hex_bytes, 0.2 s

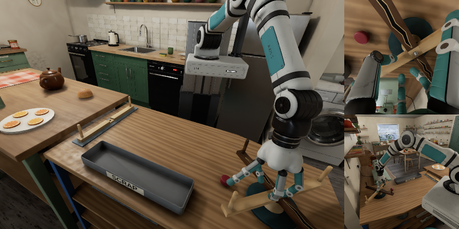R 302 408 286, 2 99 -17, 28 -16 -95, 43, tips 0 -30 146, 113 -37 129, 17 24 147, -17 24 146, -111 -36 131. Camera 510, 2 52 85, 100 -4 0

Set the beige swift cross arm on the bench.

7F884F8CD95A82C81CB90800800800800800800800800800800800800800800800
